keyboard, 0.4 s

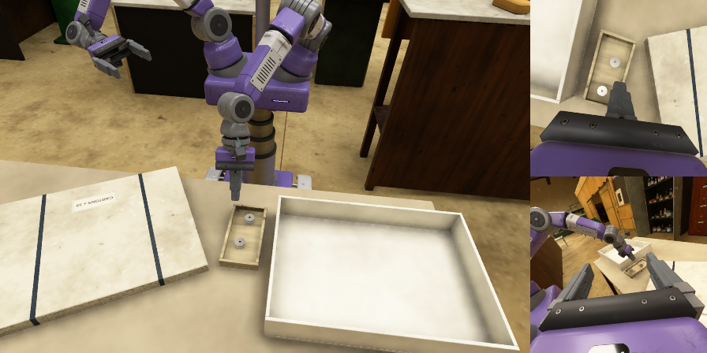R -348 405 889, 79 7 -61, -61 15 -78, 94. L -57 633 625, 0 91 -41, -100 0 0, 0. Camera 763, 2 67 74, 100 -3 0

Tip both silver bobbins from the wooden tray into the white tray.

L> a3 f14 w1 e1 z22
